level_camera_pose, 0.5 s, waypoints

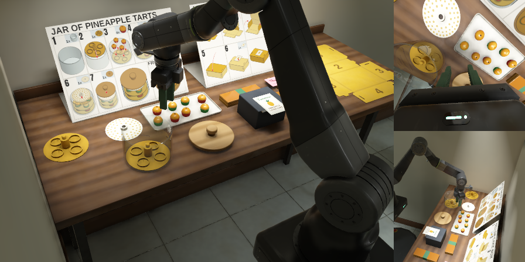R -63 622 910, 0 100 -1, 36 1 93, 40. Base. Camera 739, 3 63 78, 100 -4 0
R484655477500600499536501593040 B500500500

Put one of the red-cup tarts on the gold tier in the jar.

R490670491500600500506500600040
